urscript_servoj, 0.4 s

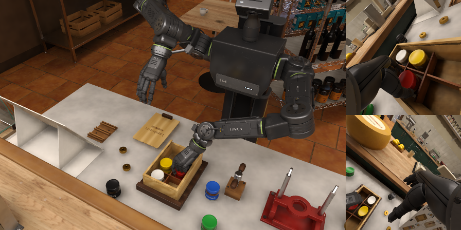R joints 144 33 -121 95 -77 68 -124, 546 -137 1187, 0 0 -100, 100 0 0, 81, tips 13 -10 103, 18 89 104, 3 89 105, -11 90 102, -24 88 86. L joints 92 18 -113 98 50 -47 71, 524 -50 845, 1 -3 -100, -85 52 -2, 31, tips 12 -9 105, 12 -67 106, 5 -38 53, -9 -35 47, -18 -35 43. Torso joints 671. Base. Camera 1160 276 1712, -67 -38 -64, -50 86 1
servoj([2.5102, 0.5786, -2.1094, 1.6593, -1.3435, 1.1856, -2.1724]) # right
rq_move(0) # right
set_thumb([0.013, -0.010, 0.103]) # right
set_index([0.018, 0.089, 0.104]) # right
set_middle([0.003, 0.089, 0.105]) # right
set_ring([-0.011, 0.090, 0.102]) # right
set_little([-0.024, 0.088, 0.086]) # right
servoj([1.6105, 0.3075, -1.9724, 1.7158, 0.8712, -0.8154, 1.2477]) # left
rq_move(157) # left
set_thumb([0.012, -0.009, 0.105]) # left
set_index([0.012, -0.067, 0.106]) # left
set_middle([0.005, -0.038, 0.053]) # left
set_ring([-0.009, -0.035, 0.047]) # left
set_little([-0.018, -0.035, 0.043]) # left
set_torso([0.671])
set_base([0.000, 0.000, 0.0000])

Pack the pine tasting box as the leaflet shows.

rq_move(65) # right
set_index([0.013, 0.089, 0.104]) # right
set_middle([0.005, 0.037, 0.067]) # right
set_ring([-0.008, 0.033, 0.062]) # right
set_little([-0.017, 0.033, 0.065]) # right
servoj([1.6104, 0.3079, -1.9722, 1.7163, 0.8701, -0.8155, 1.2486]) # left
rq_move(204) # left
set_thumb([0.013, -0.022, 0.104]) # left
set_index([0.014, -0.054, 0.104]) # left
set_middle([0.005, -0.037, 0.053]) # left
set_little([-0.018, -0.034, 0.044]) # left
set_base([0.000, 0.000, 0.0001])
